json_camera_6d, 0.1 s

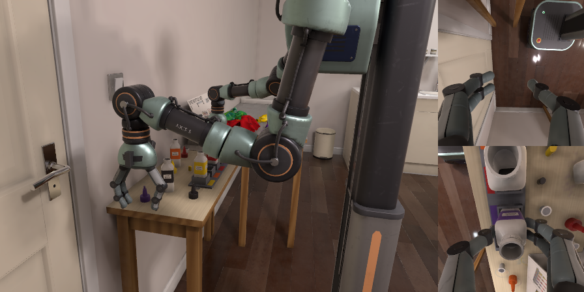R -10 -12 1499, -2 96 28, -97 -9 23, 40, tips 0 -29 145, 12 28 146, -12 28 146. L -184 130 743, -2 96 28, 96 9 -25, 56, tips 0 37 145, 12 -36 147, -12 -36 147. Base. Camera 513, 2 -96 -28
{"right": {"position": [-0.010, -0.012, 1.499], "rotation": [-0.243, 0.271, -0.931, -0.970, -0.086, 0.228], "gripper": 0.040, "thumb": [0.000, -0.029, 0.145], "index": [0.012, 0.028, 0.146], "middle": [-0.012, 0.028, 0.146]}, "left": {"position": [-0.184, 0.130, 0.743], "rotation": [0.265, -0.267, 0.926, 0.964, 0.093, -0.249], "gripper": 0.056, "thumb": [0.000, 0.037, 0.145], "index": [0.012, -0.036, 0.147], "middle": [-0.012, -0.036, 0.147]}, "base": [0.000, 0.000, 0.000]}

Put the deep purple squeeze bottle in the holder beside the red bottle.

{"right": {"position": [-0.010, -0.008, 1.501], "rotation": [-0.241, 0.274, -0.931, -0.970, -0.085, 0.226], "gripper": 0.025, "thumb": [0.000, 0.001, 0.133], "index": [0.012, 0.004, 0.138], "middle": [-0.012, 0.004, 0.138]}, "left": {"position": [-0.184, 0.130, 0.743], "rotation": [0.265, -0.268, 0.926, 0.964, 0.094, -0.249], "gripper": 0.056, "thumb": [0.000, 0.038, 0.145], "index": [0.012, -0.036, 0.147], "middle": [-0.012, -0.036, 0.147]}, "base": [0.000, 0.000, 0.000]}
